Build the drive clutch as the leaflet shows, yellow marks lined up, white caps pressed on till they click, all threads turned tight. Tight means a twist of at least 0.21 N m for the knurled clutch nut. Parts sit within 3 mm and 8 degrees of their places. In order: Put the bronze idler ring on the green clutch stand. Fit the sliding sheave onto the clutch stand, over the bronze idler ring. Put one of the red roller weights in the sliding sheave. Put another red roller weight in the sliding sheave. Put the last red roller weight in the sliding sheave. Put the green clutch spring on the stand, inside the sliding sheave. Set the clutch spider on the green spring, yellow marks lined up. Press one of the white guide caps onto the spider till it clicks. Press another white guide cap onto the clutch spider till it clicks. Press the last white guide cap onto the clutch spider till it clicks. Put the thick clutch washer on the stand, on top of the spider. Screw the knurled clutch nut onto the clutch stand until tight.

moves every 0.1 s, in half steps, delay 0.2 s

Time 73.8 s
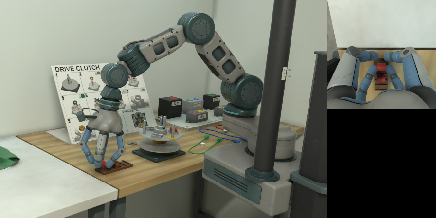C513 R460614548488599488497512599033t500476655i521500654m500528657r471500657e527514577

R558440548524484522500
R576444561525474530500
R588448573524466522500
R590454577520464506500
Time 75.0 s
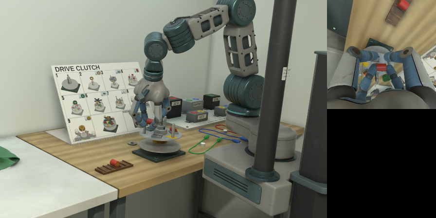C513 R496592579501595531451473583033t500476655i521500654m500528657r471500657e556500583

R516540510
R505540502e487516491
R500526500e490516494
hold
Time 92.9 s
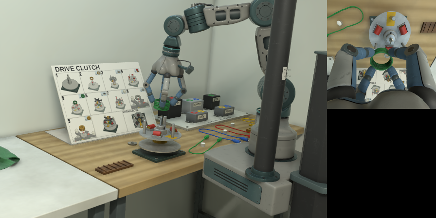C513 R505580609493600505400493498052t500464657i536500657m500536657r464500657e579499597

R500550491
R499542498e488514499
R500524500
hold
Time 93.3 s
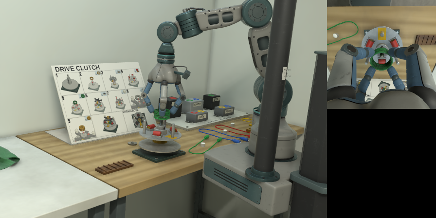C513 R505587600500600500400500498052t500464657i536500657m500536657r464500657e574500597

hold
R500500500
hold
R500506500
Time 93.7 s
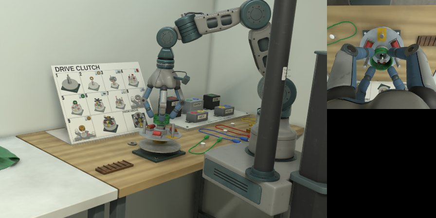C513 R505590600500600500400500498052t500464657i536500657m500536657r464500657e573502597

R500516500
R499524498
R499528498
R500528500
R500526500
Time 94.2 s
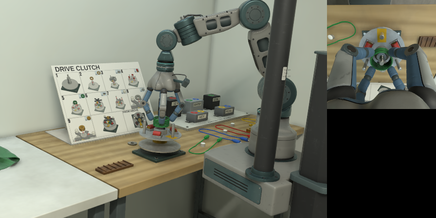C513 R505593600500600500400500498052t500464657i536500657m500536657r464500657e572502597

R500518500
R500508500
hold
hold
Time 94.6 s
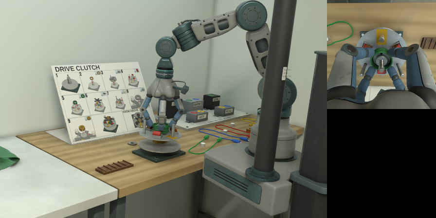C513 R505599600500600500400500498052t500464657i536500657m500536657r464500657e570503597

R500500500t500505499i491500497m500491497r509500497
Rt500502500i497500499m500497499r503500499
Rt500499500i501500500m500501500r499500500
Rt500497500i503500500m500503500r497500500
hold
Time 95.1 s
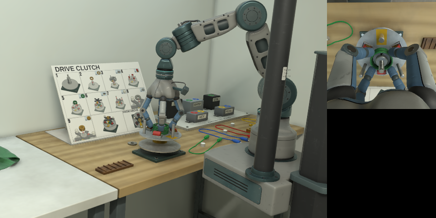C513 R505599600500600500400500498054t500464657i536500657m500536657r464500657e570503597

hold
hold
Ri501500500m500501500
Rr499500500
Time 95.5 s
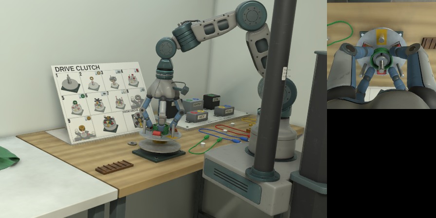C513 R505599600500600500400500498059t500461657i539500657m500539657r461500657e570503597

Ri501500500m500501500
Rt500499500
hold
hold
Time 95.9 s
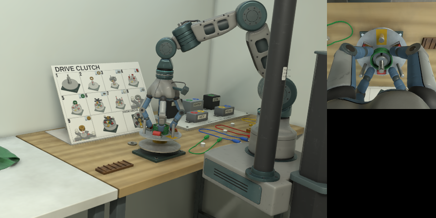C513 R505599600500600500400500498060t500461657i539500657m500539657r460500657e570503597

hold
hold
R500480500
R501458502t500504500i495500500m500495500r504500500
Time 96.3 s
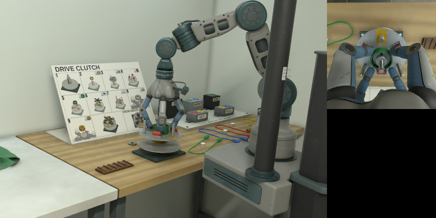C513 R505599600500600500400500498061t500460657i540500657m500540658r460500657e570503597

R509438509500502500500
R524430522501504502500t500504500m500495500r504500500
R546436545504506505500t500501500
R569450567506506508500t500504499i493500498m500493498r507500498
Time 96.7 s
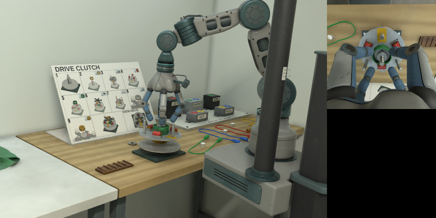C513 R506590601500600500400500499053t500464657i536500657m500536657r463500657e576501597

R583466578510508511500t500501500i498500500m500498500r502500500
R589480584514510511500t500504499i494500498m500494498r506500498
R589490584518512509500t500500501i499500500m500499500r500500501
R589498584518514509500i503500501m500503501r498500501
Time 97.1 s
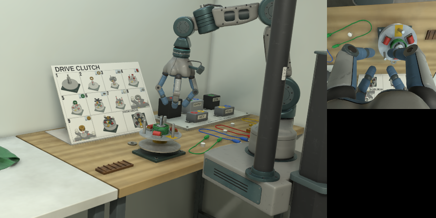C513 R521580616493600506400492504046t500466657i532500657m500532657r468500656e596497595

R589502586520514508500
R589504586520514506500
R587506585516514501500
R588510587511516499500
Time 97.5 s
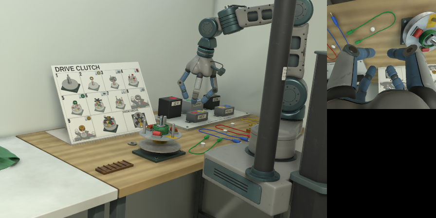C513 R539579634487597519402484512048t500466658i533500657m500533657r467500657e611497590

R588514587507518497500
R588514587506516495500
R585514586505516496500
R585516586505516496500
